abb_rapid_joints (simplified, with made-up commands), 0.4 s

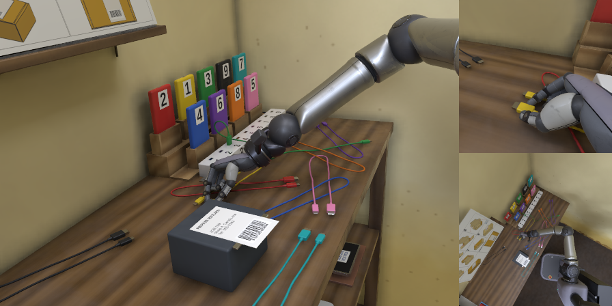R joints 102 86 45 98 -120 -2 85, 507 -349 11, 36 60 -72, 86 -52 0, 3, tips 14 29 104, 13 52 106, 6 37 59, -8 34 53. Torso joints 729. Base. Camera 388 404 419, 10 -92 -38, -99 -7 -8
MoveAbsJ [101.8,86.1,45.0,98.0,-120.3,-2.3,84.8], v10, fine, tool0;
g_MoveTo 3.2;
Set_thumb [13.7,28.8,104.3];
Set_index [13.4,52.1,105.7];
Set_middle [5.6,37.0,59.3];
Set_ring [-8.2,33.8,52.7];
Set_torso [729.3];
Set_base [0.0,0.0,0.0];

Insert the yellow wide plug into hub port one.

MoveAbsJ [108.2,88.8,42.8,100.2,-102.7,-6.9,66.1], v80, fine, tool0;
g_MoveTo 0.0;
Set_thumb [14.1,36.0,102.7];
Set_index [14.0,43.3,103.6];
Set_middle [5.7,37.1,54.7];
Set_ring [-8.2,33.8,49.6];
Set_torso [731.1];
